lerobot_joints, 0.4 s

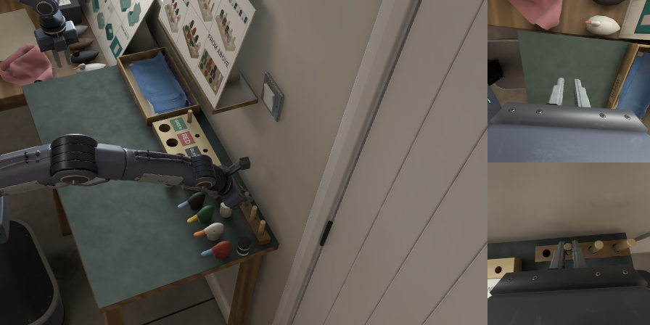R joints 24 51 4 58 -14 25 -14, 724 -451 57, 65 -6 -76, -10 -99 0, 12. L joints -6 21 6 102 -27 58 -70, 458 180 131, 9 -1 -100, 99 -9 9, 18. Torso joints 446. Base. Camera 93 -1202 1362, 40 50 -76, 85 -52 11
{"right_j1.pos": 24.0, "right_j2.pos": 51.2, "right_j3.pos": 4.2, "right_j4.pos": 57.8, "right_j5.pos": -13.8, "right_j6.pos": 25.4, "right_j7.pos": -14.5, "right_grip.pos": 11, "left_j1.pos": -6.1, "left_j2.pos": 21.5, "left_j3.pos": 5.9, "left_j4.pos": 102.4, "left_j5.pos": -26.7, "left_j6.pos": 57.9, "left_j7.pos": -70.0, "left_grip.pos": 16, "t1.pos": 445.6, "forward.pos": 0.0, "left.pos": 0.0, "turn_left.pos": 0.0}

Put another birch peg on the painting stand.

{"right_j1.pos": 23.6, "right_j2.pos": 50.3, "right_j3.pos": 4.1, "right_j4.pos": 57.5, "right_j5.pos": -13.7, "right_j6.pos": 26.7, "right_j7.pos": -14.3, "right_grip.pos": 0, "left_j1.pos": -6.1, "left_j2.pos": 21.5, "left_j3.pos": 5.9, "left_j4.pos": 102.4, "left_j5.pos": -26.7, "left_j6.pos": 57.9, "left_j7.pos": -70.0, "left_grip.pos": 16, "t1.pos": 445.6, "forward.pos": 0.0, "left.pos": 0.1, "turn_left.pos": 0.0}
